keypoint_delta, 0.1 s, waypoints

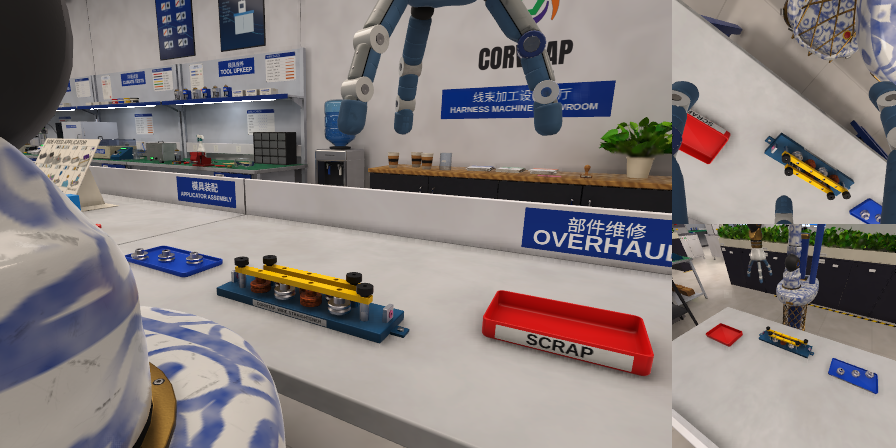R 77 -12 328, 0 100 0, -92 0 40, 142, tips 0 -82 147, 71 41 147, -71 41 147. Base. Camera 1111, 0 22 98, 100 0 0

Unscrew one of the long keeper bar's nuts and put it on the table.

R500499501499501500499501500 B564578462
